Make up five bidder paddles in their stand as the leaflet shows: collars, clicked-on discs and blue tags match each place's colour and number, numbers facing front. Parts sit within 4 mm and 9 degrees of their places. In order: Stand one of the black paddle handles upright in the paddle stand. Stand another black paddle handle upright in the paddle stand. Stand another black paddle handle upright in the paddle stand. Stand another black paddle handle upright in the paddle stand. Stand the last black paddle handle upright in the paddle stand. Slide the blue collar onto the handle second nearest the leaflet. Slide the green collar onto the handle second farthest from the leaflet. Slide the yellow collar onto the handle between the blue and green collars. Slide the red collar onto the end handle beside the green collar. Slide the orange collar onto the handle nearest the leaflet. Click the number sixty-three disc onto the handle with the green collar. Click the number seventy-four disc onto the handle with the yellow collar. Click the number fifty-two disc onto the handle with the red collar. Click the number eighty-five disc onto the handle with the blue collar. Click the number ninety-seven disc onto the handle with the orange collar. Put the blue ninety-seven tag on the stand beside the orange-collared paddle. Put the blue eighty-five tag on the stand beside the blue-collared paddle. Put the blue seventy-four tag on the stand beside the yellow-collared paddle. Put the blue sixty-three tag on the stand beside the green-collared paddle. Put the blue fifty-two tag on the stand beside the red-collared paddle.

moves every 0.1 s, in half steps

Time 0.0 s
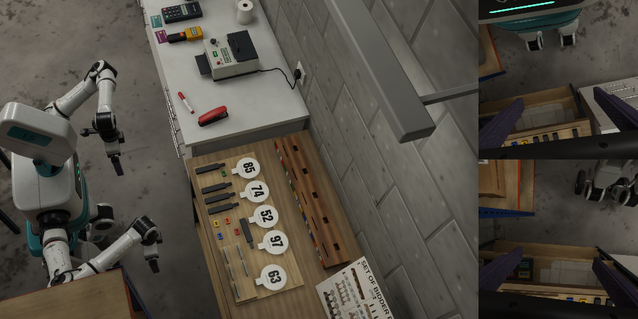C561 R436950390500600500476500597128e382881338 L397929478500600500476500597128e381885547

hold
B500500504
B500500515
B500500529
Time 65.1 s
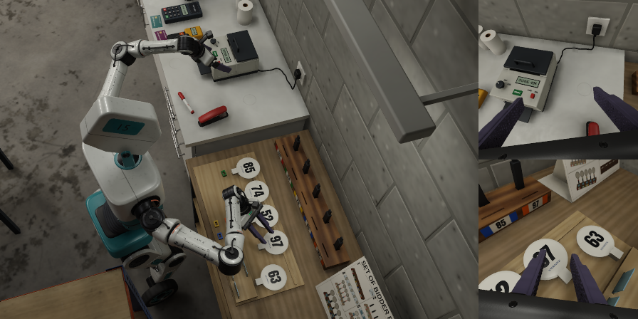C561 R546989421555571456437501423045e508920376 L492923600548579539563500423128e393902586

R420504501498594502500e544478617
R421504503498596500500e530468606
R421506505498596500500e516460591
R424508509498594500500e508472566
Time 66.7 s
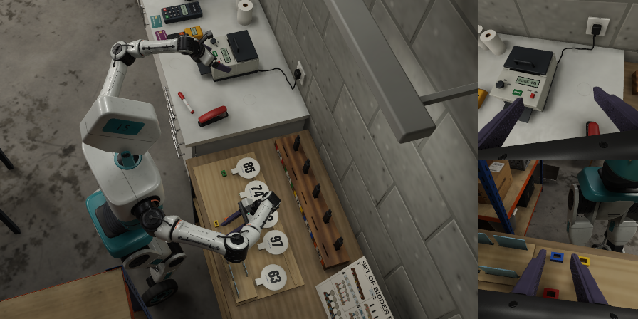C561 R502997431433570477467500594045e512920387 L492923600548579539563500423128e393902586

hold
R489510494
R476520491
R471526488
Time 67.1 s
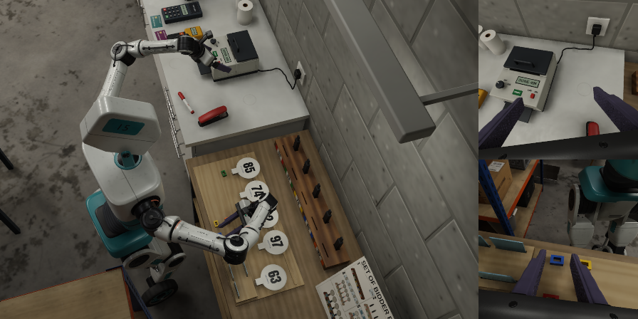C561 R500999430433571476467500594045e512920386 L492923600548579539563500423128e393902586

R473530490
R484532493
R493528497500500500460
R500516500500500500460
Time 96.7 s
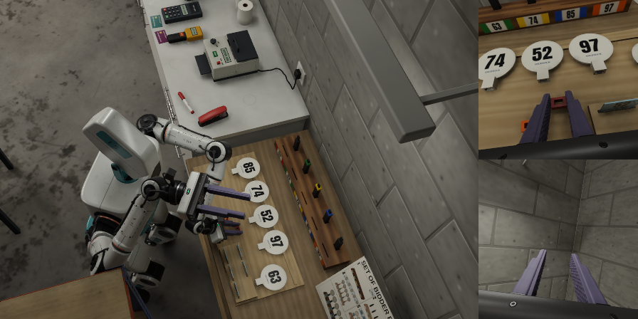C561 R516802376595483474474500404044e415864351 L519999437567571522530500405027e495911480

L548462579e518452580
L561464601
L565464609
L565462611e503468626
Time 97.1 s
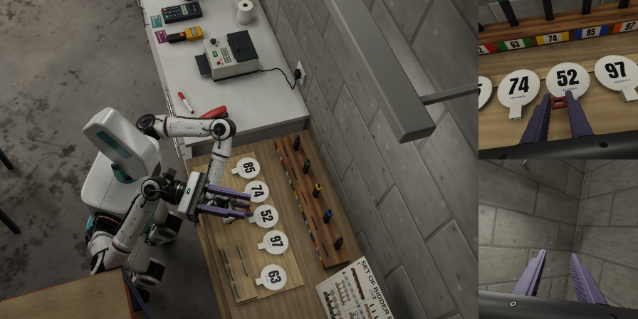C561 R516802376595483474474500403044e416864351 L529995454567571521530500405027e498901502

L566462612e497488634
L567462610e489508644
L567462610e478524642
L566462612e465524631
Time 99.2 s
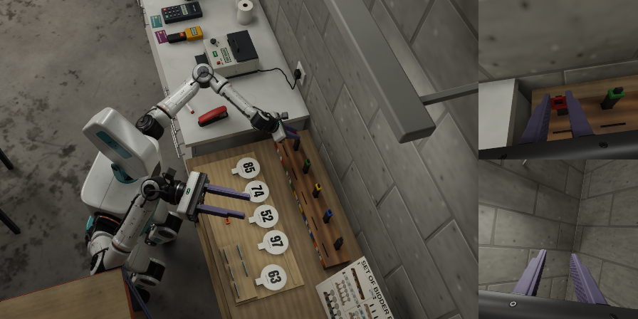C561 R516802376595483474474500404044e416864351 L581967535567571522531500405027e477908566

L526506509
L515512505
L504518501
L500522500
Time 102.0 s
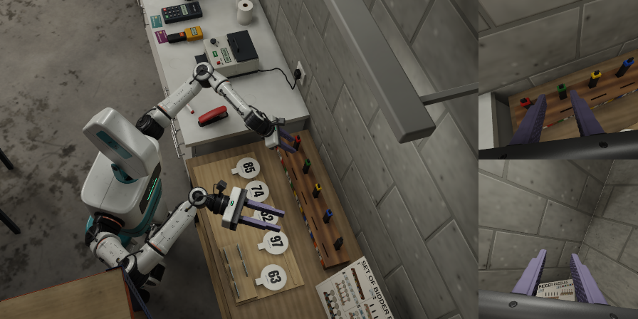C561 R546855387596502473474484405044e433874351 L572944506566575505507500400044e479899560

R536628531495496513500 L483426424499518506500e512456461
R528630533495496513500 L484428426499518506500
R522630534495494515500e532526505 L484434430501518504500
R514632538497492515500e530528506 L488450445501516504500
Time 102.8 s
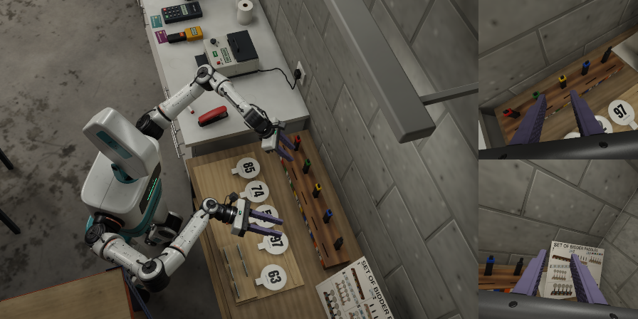C561 R552916404596522483489474404044e447888353 L567923485561579492487500401044e482888549

R479628546501488514500e528540504
R469626546501488514500
R463624547503488514500
R456622551503488516500
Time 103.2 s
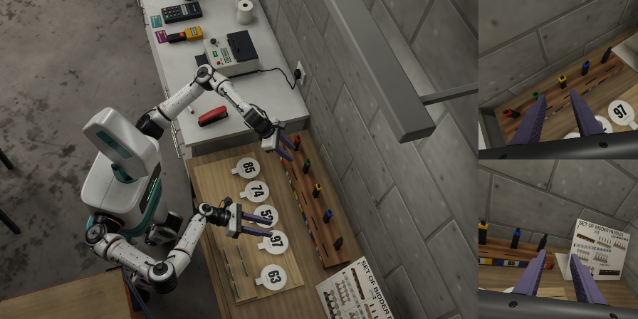C561 R547940413595531491499474403044e453898354 L567923485561579492487500401044e482888549

R450620552506486517500
R442614552506486517500
R434610553507486515500
R426606555508486517500
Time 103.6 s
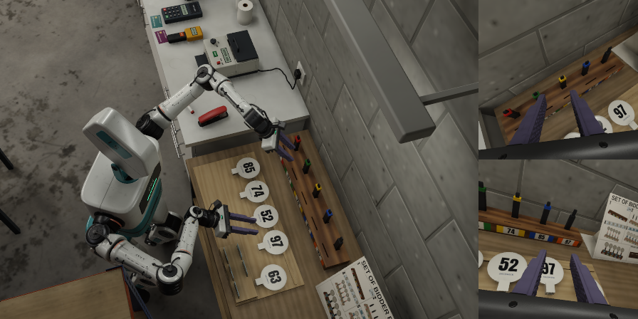C561 R532969426590543503513480403044e458909355 L567923485561579492487500401044e482888549

R422600554510484516500e514544509
R414594554512484518500e510550508
R407588553512486518500e510554506
R408578549512488518500
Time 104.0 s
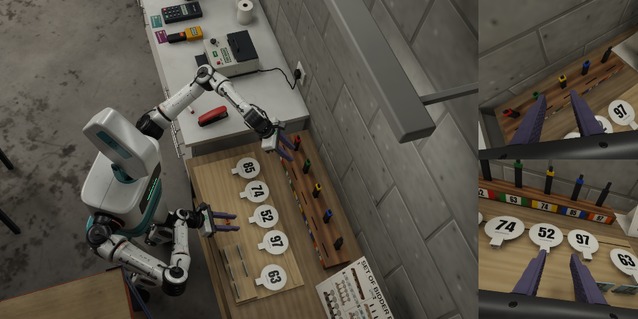C561 R513989438583553517526491404044e461921357 L567923485561579492487500401044e482888549

R416564545512488516500
R434548535509490512500
R458532524506494509500
R480516511503496505500
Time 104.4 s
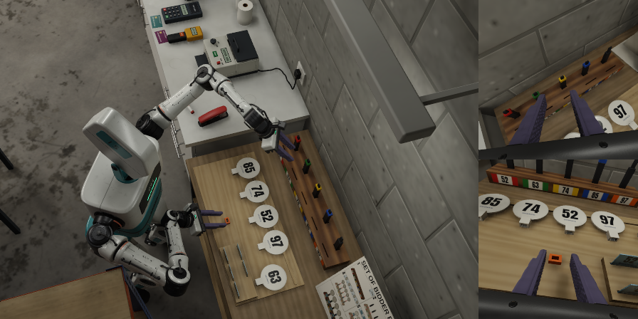C561 R500998445577559525532499405044e462929359 L567923485561579492487500401044e482888549

R493506504
R500500500
hold
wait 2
R513506503500502500500
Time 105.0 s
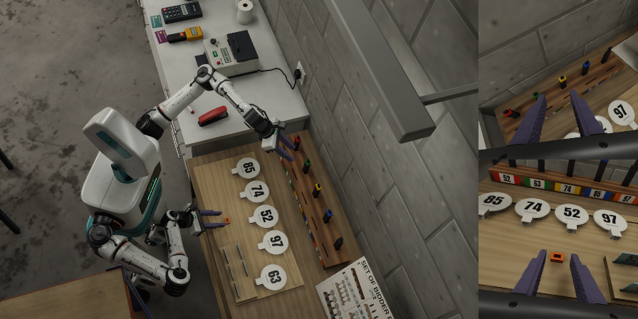C561 R500998445576559526532500405044e461930359 L567923485561579492487500401044e482888549

R526512509
R531520512
R529526510500502500500
R518528506
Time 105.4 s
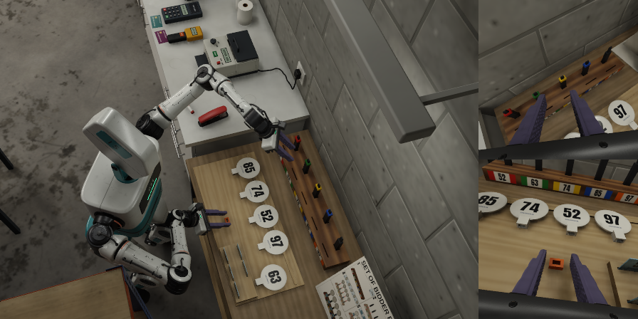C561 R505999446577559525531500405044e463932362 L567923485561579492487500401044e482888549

R507524503
R500514502
R498506500
hold
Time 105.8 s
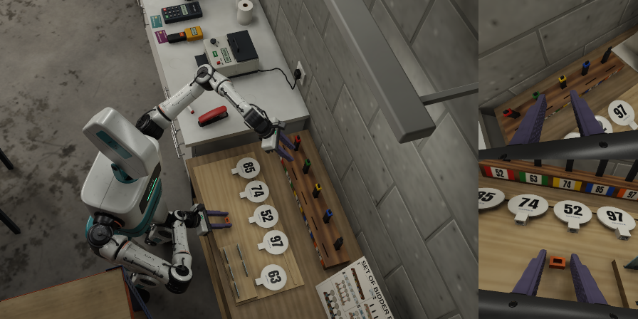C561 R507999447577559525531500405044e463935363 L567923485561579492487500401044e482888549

R500500500500500500460
R500500500500500500460
R500500500500500500460
R500500500500500500462
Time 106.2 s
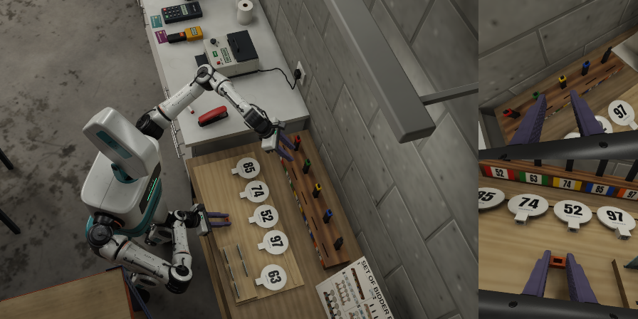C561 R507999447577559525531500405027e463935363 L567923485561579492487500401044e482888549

hold
hold
R500496500
R500480500
R500462500
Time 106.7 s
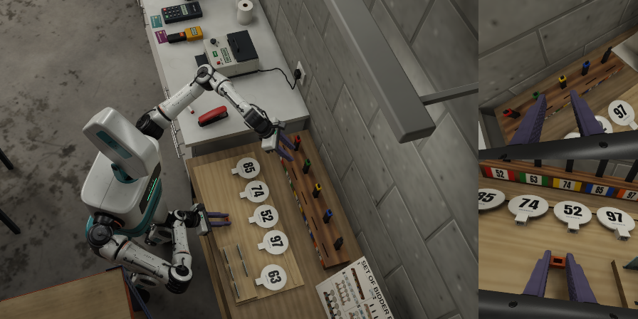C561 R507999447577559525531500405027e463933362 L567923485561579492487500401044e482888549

R500442500
R500426500
R500418500
R502422500e494438493
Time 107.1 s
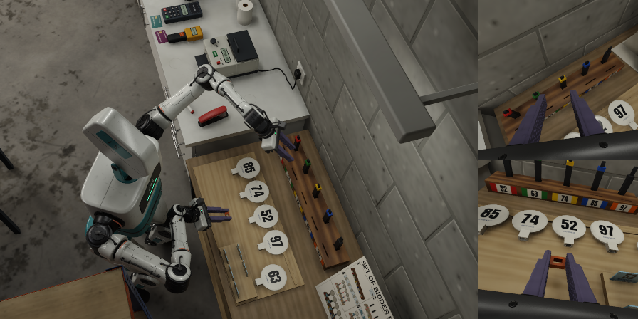C561 R507989447577559525531500405027e462923360 L567923485561579492487500401044e482888549

R502438500e494450493
R500458500e495468497
R500478500
hold
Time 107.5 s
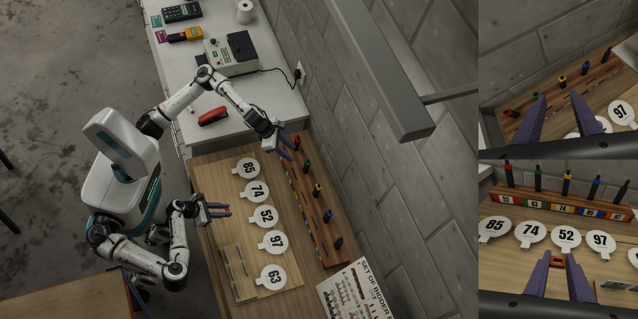C561 R507979447577559525531500405027e461915360 L567923485561579492487500401044e482888549

hold
hold
B500500501
B500500506
B500500515
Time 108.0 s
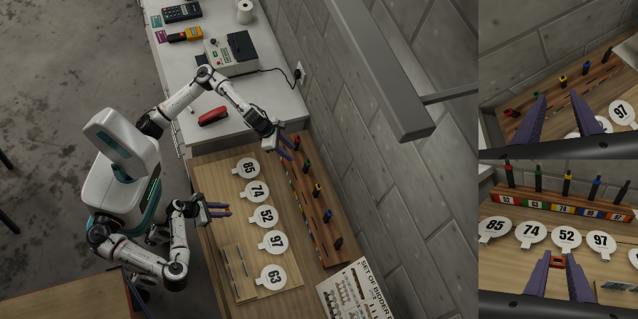C561 R507979447577559525531500405027e462915360 L567923486561579492487500401044e481888550

B500500527
R500500502 L498500502 B500500538
L499500504 B500500548
B500500556
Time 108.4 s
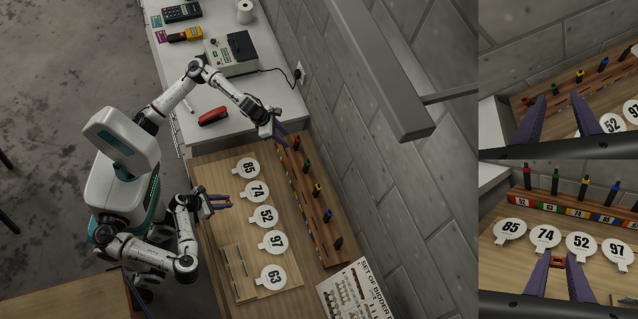C561 R507979460574559533541500409027e472915368 L562923505562579499498500400044e471888559

R498500502 B500500563
B500500569
L498500502500498500500 B500500574
B500500577
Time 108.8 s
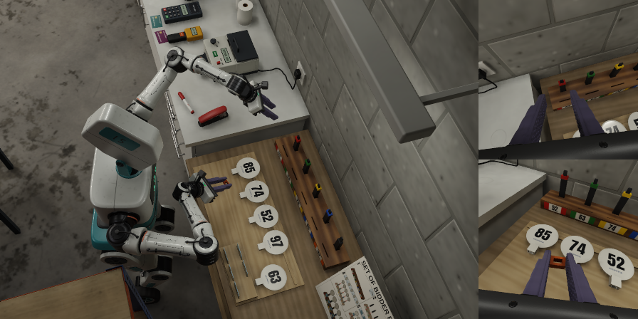C561 R504979483565559548559500419027e489915386 L548923538560579512519500402044e448888572

R500500502500498500500 B500500578
B500500578
B500500576
B500500572
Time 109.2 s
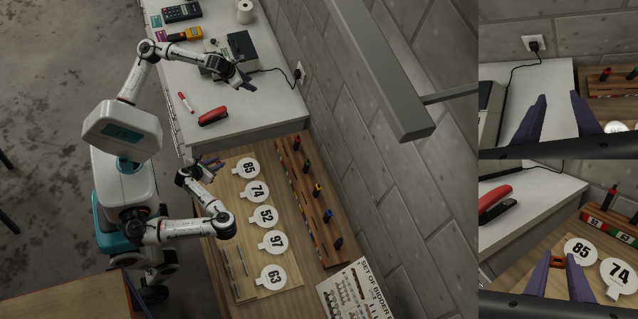C561 R495979508552559562577500436027e503915409 L525923572556579526542500409044e419888581

R500498498 B500500566
B500500559
L502500498 B500500551
B500500543
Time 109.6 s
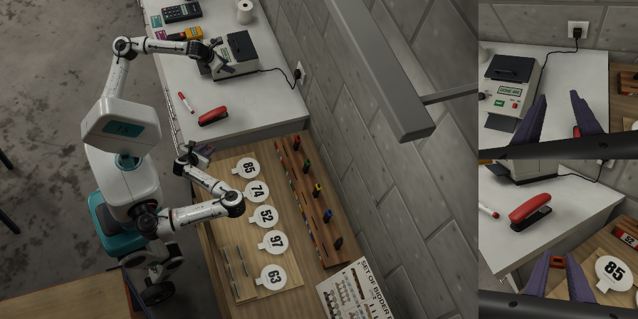C561 R484979525539559570587500451027e510915429 L501923593550579536558500419044e396888583

B500500533
L502500500 B500500521
R502500498 B500500510
L503500497500502502500
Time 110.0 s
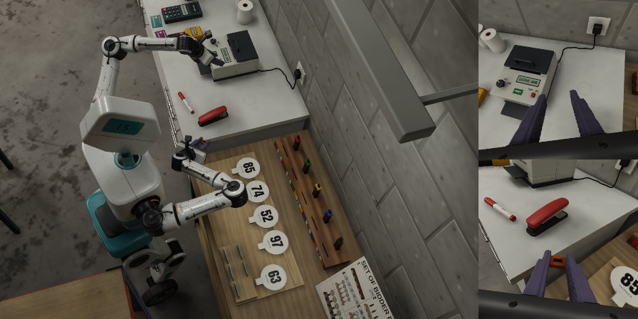C561 R478979531534559573591500458027e511915437 L491923600548579539564500423044e387888582

hold
hold
R500500500500502500500
hold
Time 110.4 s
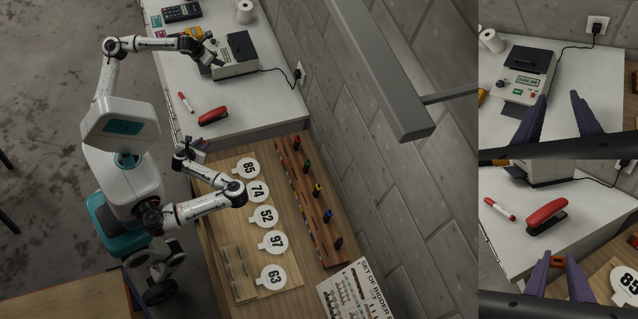C561 R479979530535559573590500457027e511915437 L492923600547579539563500422044e387888582

hold
R517498486500504500500
R538496469500510500500
R563494449500514500500
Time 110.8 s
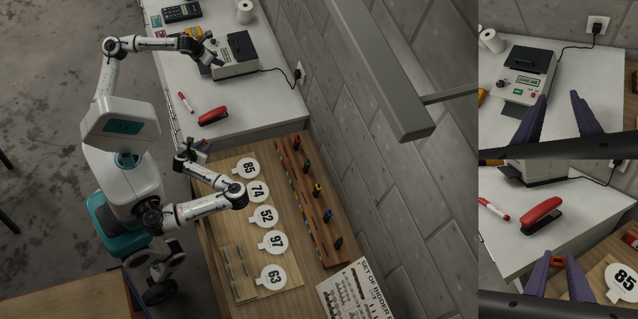C561 R483979527537559572589500454027e512915434 L492923600547579539563500422044e387888582

R581494433500518500500
R593492422500520500500
R599492419500520500500
R602492416500518500500
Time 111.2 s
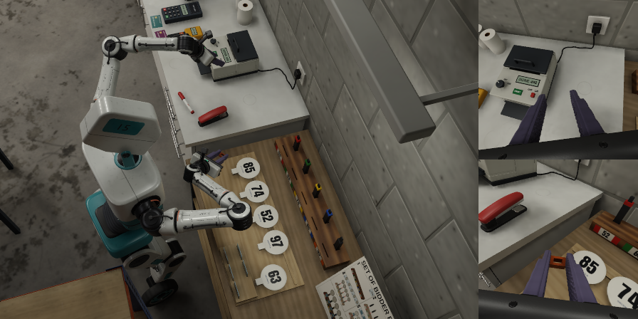C561 R502977511547559566582500442027e516913411 L492923600547579539563500422044e387888582

R602492416498516500500
R600490416500516498500
R600492416500516498500e467498388
R600492416500516500500
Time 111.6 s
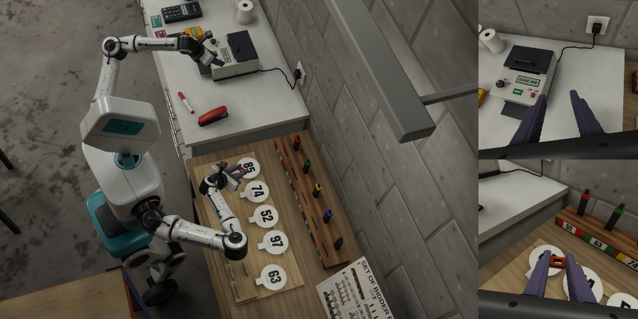C561 R524975492554559560574500433027e511913384 L492923600547579539563500422044e387888582

R600490416500516500500
R600490416500516500500
R600492416498516500500
R600492416498516500500
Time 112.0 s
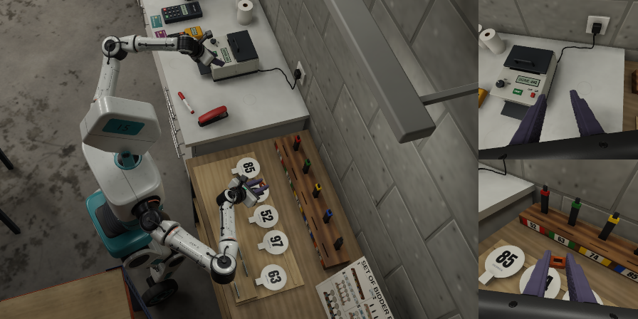C561 R543973476560559554567500426027e501916365 L492923600547579539563500422044e387888582

R600490416500514498500
R600490416500514498500
R600492414500516500500
R600492416500516500500
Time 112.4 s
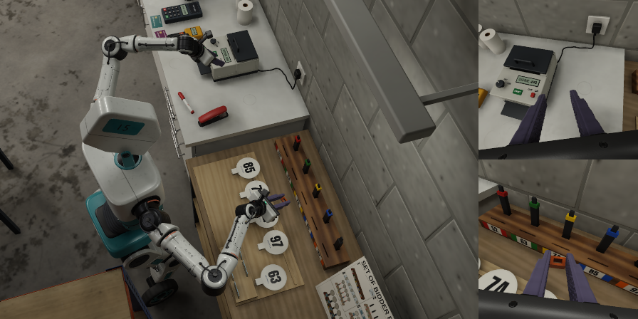C561 R568971456566559546558500418027e494919356 L492923600547579539563500422044e387888582

R600490416500516498500
R600490414500516498500
R600490414500516500500
R600490414500518500500
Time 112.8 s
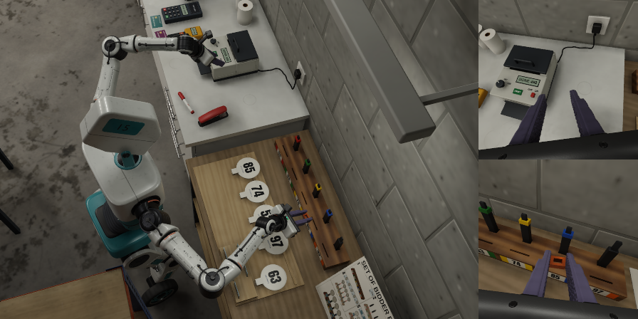C561 R590969437571559539548500412027e492920355 L492923600547579539563500422044e387888582

R598490417500520498500
R591492421500520498500e519484522
R581492431500520500500
R560492448500516498500
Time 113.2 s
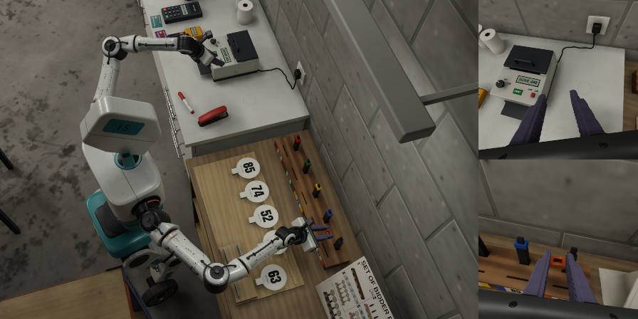C561 R610967420576559529535501406027e497917360 L492923600547579539563500422044e387888582

R540496467498512498500
R521498483
hold
hold
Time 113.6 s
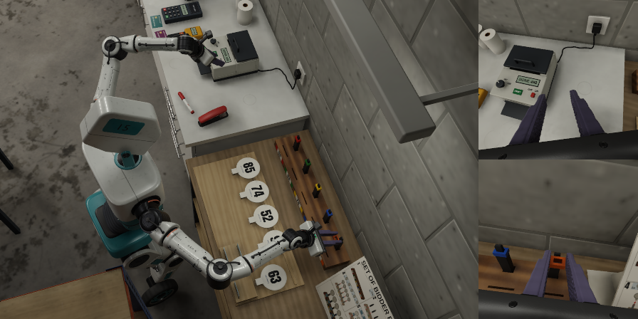C561 R616967415577559524530500405027e499916362 L492923600547579539563500422044e387888582

R498500500
hold
hold
R516500507
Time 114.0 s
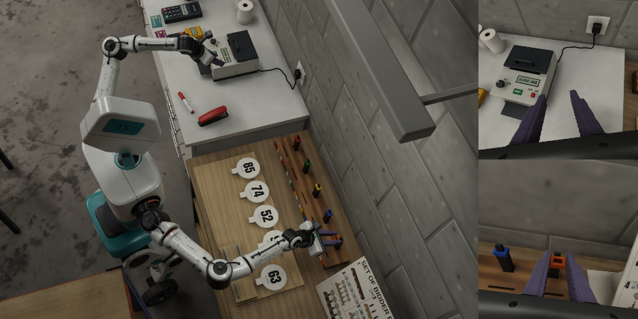C561 R615967415577559524530499405027e498916362 L492923600547579539563500422044e387888582

R533498511502500502500
R536502513
R529506510
R517510504
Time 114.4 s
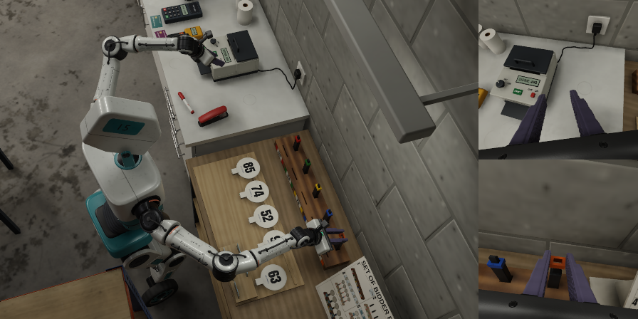C561 R622967417577559525530501405027e503916369 L492923600547579539563500422044e387888582

R506518501
R502522500
R500522500
R498514500
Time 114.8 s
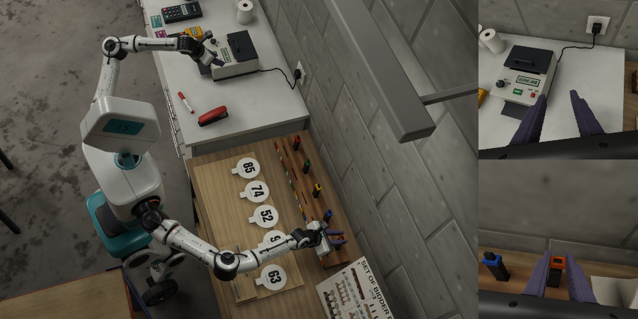C561 R623972417577559524530501405027e504917370 L492923600547579539563500422044e387888582

hold
R500500500
hold
R500502500500498500500
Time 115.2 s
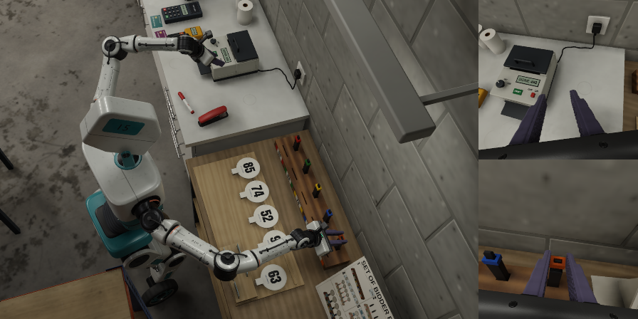C561 R623972418577559525530501405027e504917370 L492923600547579539563500422044e387888582

R500510500
R500518500
R500520500
R500518500500500500517
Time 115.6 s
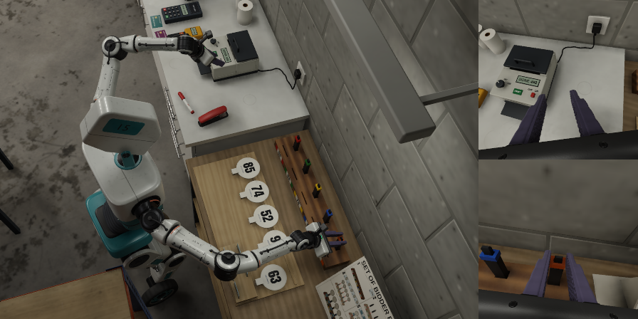C561 R623976418577559525531501405027e504918370 L492923600547579539563500422044e387888582

R500510500
hold
hold
R498498498
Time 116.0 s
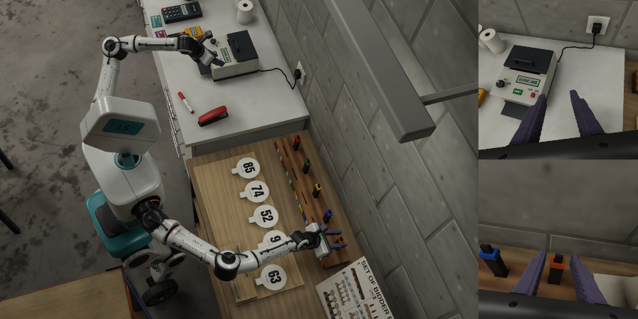C561 R623977418577559525531501405044e505919370 L492923600547579539563500422044e387888582

R482486494
R464476487498500502500
R446480479496500509500
R430494472494500520500e466490458
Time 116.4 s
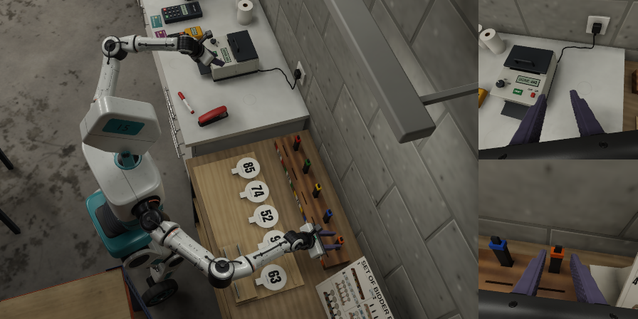C561 R614973414574563524530500405044e500918364 L492923600547579539563500422044e387888582

R419514467492500528500
R411530460489498535500
R404538456488498538500
R397540453487498536500
